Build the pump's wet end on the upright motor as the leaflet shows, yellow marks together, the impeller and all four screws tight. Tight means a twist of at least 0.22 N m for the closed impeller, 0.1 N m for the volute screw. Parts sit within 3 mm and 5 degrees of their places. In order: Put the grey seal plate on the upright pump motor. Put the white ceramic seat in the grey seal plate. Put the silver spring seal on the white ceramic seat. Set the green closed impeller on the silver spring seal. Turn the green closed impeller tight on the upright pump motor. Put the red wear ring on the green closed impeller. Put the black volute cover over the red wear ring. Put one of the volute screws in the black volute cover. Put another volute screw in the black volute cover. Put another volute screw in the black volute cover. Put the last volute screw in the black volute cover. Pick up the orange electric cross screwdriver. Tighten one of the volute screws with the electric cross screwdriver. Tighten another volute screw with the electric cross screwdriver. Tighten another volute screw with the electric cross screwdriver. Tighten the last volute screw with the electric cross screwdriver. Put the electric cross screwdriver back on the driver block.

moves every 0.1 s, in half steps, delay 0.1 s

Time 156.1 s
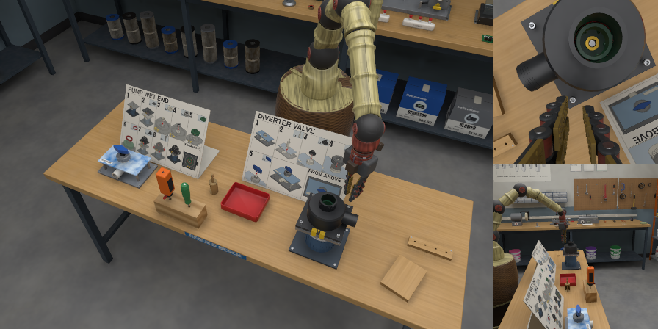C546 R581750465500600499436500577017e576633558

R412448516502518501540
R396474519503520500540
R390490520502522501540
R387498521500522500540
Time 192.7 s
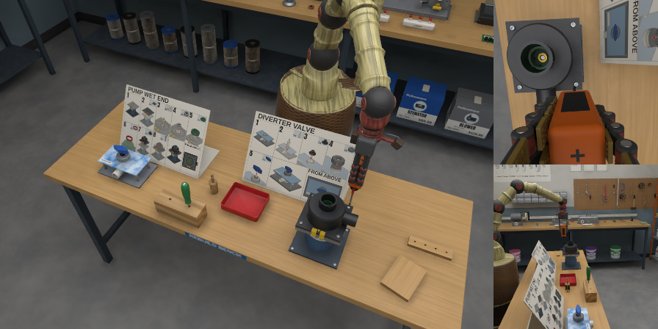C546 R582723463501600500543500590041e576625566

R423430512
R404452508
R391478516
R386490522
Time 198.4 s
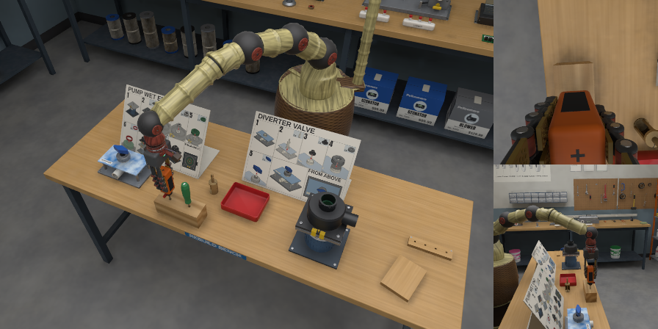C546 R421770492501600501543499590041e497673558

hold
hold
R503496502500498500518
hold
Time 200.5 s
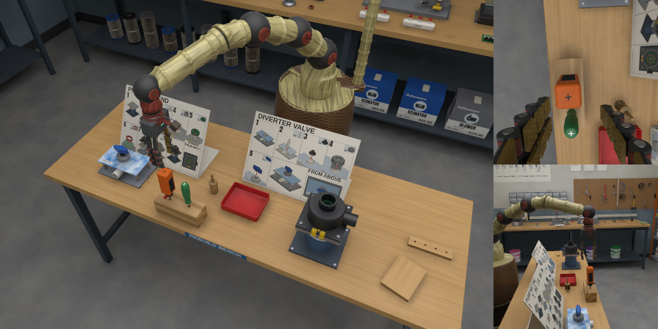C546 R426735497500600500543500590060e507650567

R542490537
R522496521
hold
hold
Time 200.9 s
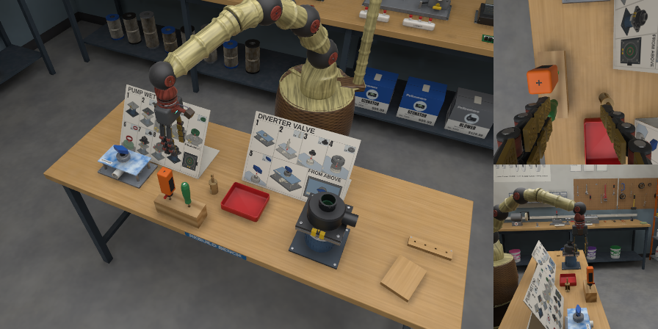C546 R434734503500600500543500590060e512644571

R503496502500500500500
R505494503
hold
hold
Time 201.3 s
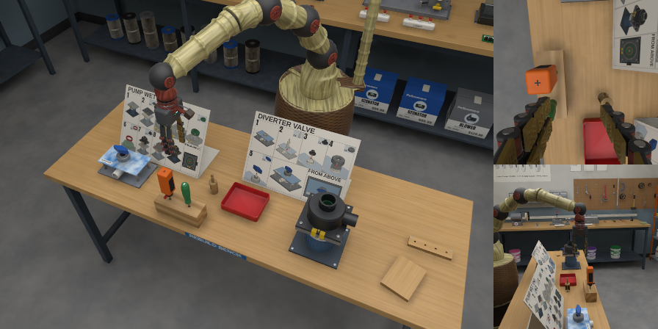C546 R434734503500600500543500590060e512643571

hold
hold
hold
hold
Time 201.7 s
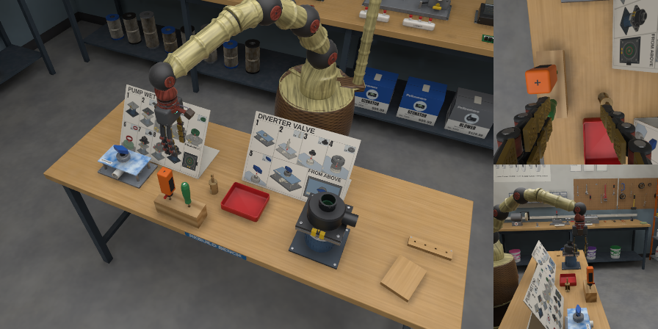C546 R434734503500600500543500590060e512644571

hold
hold
hold
hold
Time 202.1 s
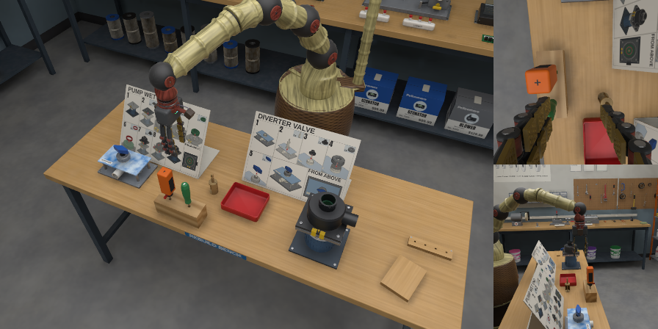C546 R434734503500600500543500590060e512643571

hold
hold
hold
hold
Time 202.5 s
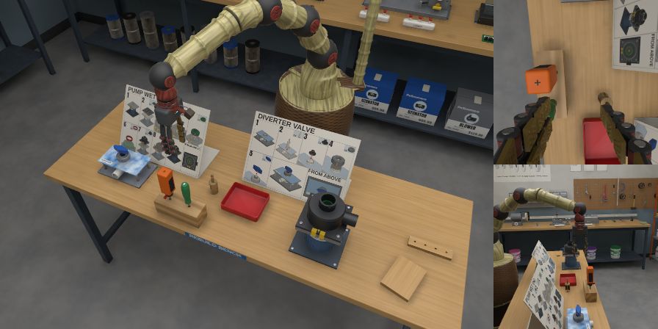C546 R434734503500600500543500590060e512643571

done
